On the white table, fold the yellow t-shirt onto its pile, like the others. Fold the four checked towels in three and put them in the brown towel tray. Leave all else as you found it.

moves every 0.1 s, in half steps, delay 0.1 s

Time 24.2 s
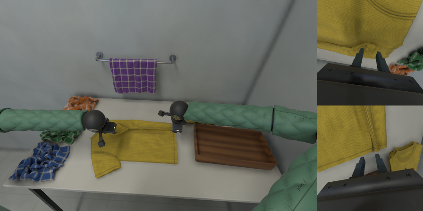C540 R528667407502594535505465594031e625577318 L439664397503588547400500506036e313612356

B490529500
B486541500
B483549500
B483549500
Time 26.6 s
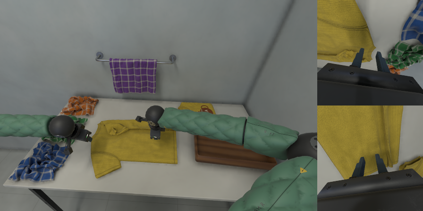C540 R502667395502595530506470595031e598581306 L412665385505591542403495523036e284611350

R523500473492500499500 L521498472491530511500
R522500475491500500500 L521498472491530509500e522490514
R523500473491500500500 L519500471491530509497
R523498473491500500500 L519500471491530511500
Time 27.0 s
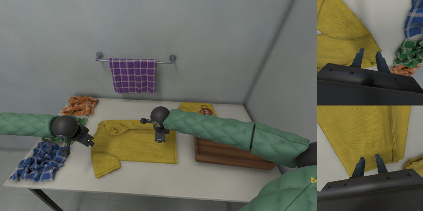C540 R507668389502597524506476597031e602583301 L417665379506594535411489545036e288609352

R520498474493500501500 L519502471491530511500
R520500476491500500500 L519502471491530511500
R520502474491500500497e515532491 L518502471489530510500
R518500475492500499500e517536492 L516502470489530510500
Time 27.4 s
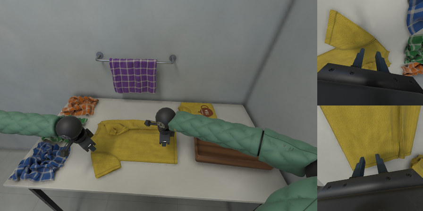C540 R512668384501598518506482598031e605585296 L422666373505596527425486564033e293607355

R520502476494500499500e510524491 L516502470491530511500
R518500475491500500500 L516502468491530511500
R518500475491500500500 L514502469491530509500
R515502476494500499500 L514504469492530508500
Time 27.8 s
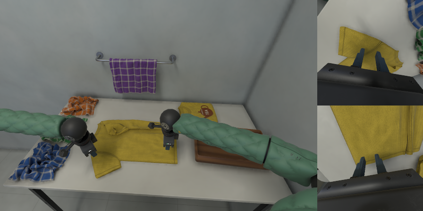C540 R516669379500599512506488599028e609590291 L425667367502598519442486580033e298606359

R515506476494500499500 L515506467491532505500
R518508475494500499500 L514510464489534504500
R518512475494500499497 L512516464490532502497e517512510
R515514476496500500500 L513518466492530503500
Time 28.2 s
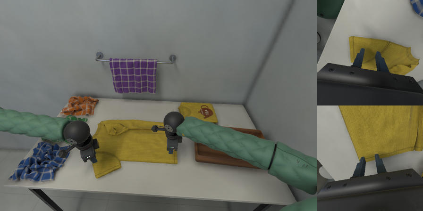C540 R520671374501600507506492600028e612593287 L429669360502599512463489593033e302607361

R513516475496500500500 L512522464492532503497
R513518475494500499500 L512526464490534502500
R512518477494500499500 L511526465490532502500
R512516479496500500500 L508522468492528503500
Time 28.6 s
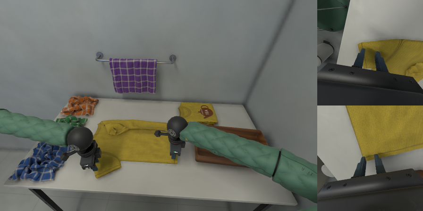C540 R523675369501600503506497600025e614596284 L431674353502600505487495599030e305610363

R510514483496500500500 L507520470495524502500
R507510485 L504514476495518502500
R503506488497500501500 L503510484496514500500
R501502494 L500506489
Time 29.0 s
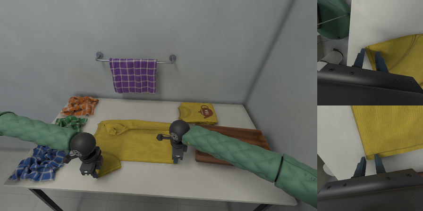C540 R525679366500600501506499600025e615599281 L433678348500600500503500600030e309613365

R499500497
L499498497500500500500
hold
hold
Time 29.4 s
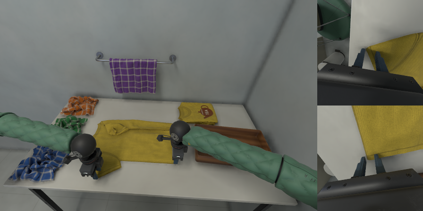C540 R526679366500600500506500600025e615599280 L433679347500600500506500600030e309614365

R499502497 L496502498
R499508497 L496508498
R499512497 L496512498
R499510497501502498500 L499512497
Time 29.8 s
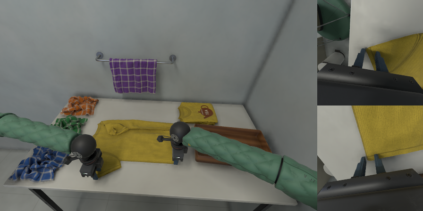C540 R526681365500600500506500600025e616600281 L433681347500600500506500600030e309615365

R499506497 L499508497
hold
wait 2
L498498499
R498498499 L498500499
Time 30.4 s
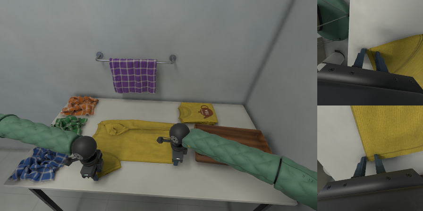C540 R526683365500600500506500600025e616600281 L433682347500600500506500600030e309616366

R498502499 L498502499
R499502497 L499502497
R499502497 L499502497
R499502497 L499502497
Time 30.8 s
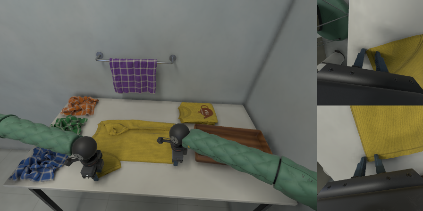C540 R526683365500600500506500600025e615600281 L433683347500600500506500600030e309616366

R498502499 L498504499
R499502497 L498504499
L498504499499502502500
hold
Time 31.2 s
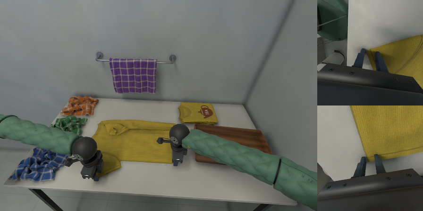C540 R526684365500600501506499600026e616601281 L433684347500600500506500600030e309617366

R498502499 L499504497500500500500
hold
hold
R499502497498500499494 L498502499500500500495
R498502499 L497502501
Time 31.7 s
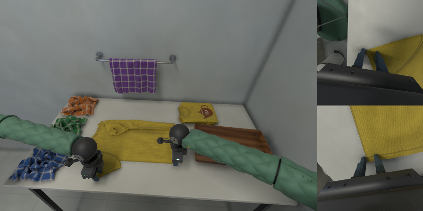C540 R526684365501600501506499600025e615601281 L433684347500600501506499600030e309617366

R499502502500500500490 L498502504497500501490
R498502504 L498502504
R499502502499500502495 L498502504500500500496
R498502504 L498502504
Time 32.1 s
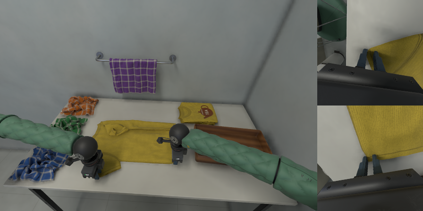C540 R526684366501600501506499600015e615601282 L433684347500600500506500600020e309617366

R498500504498500499495 L498502504500500500495
R498502504498500499495 L499502506
R498502504 L499502506498500499495
L498502504500500500495
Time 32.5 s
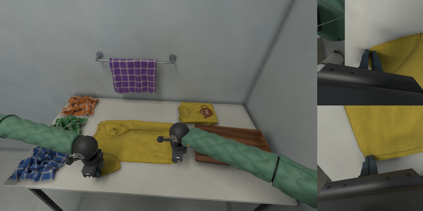C540 R526684367500600500506500600000e615600283 L433684349500600500506500600010e309617366

L498502504500500500500
hold
hold
L498504499
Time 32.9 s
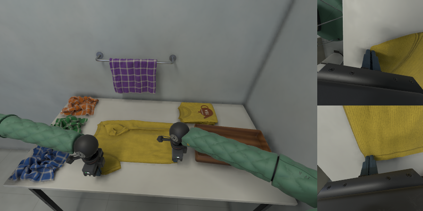C540 R526684367500600500506500600000e615600283 L433684350500600500506500600003e309617366

R499500497
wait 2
R498498499 L498502499
R498494499 L498500499
R498488499 L498496499
R498484499503498499511 L498492499
R496484498 L496488498
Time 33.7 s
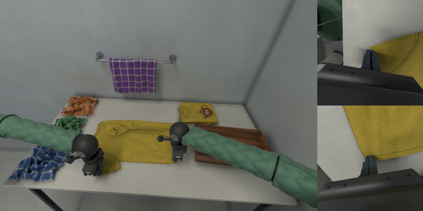C540 R526683368500600499506501600000e615600283 L433684350500600500506500600003e309617366

R496486498500500500528 L496486498
R497490501500500500500 L498486499
R497494503500500500508 L499488502
L499488502
